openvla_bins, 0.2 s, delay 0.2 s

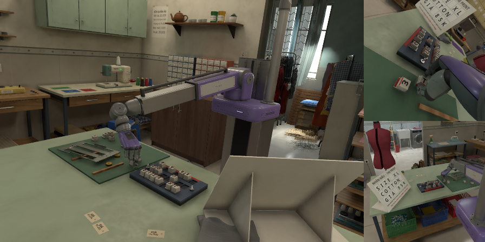R -211 177 1098, -8 96 27, 69 25 -68, 5, tips 15 30 121, 16 65 122, 7 35 85, -8 31 76, -18 32 68. Base. Camera 518, 8 -96 -27

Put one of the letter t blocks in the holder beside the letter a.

129 112 124 128 128 128 0 128 128 128 128 128 128 128 128 126 128 128 127 128 128 127 128 128 128
